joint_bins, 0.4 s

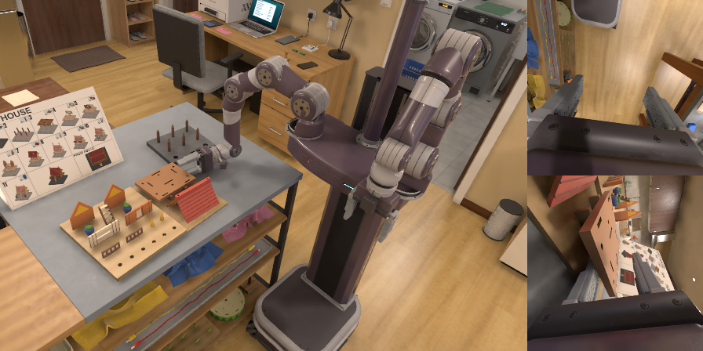R joints 80 71 45 68 -69 -85 84, 327 -519 49, 98 -19 -11, 12 1 99, 52. L joints 4 -5 12 133 1 39 -4, 302 203 298, 0 0 -100, 0 100 0, 94. Torso joints 835. Base. Camera 1065 445 1013, -62 -48 -63, -68 73 11

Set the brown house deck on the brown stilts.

128 128 128 128 128 128 128 0 129 128 128 128 128 128 127 255 128 128 128 128
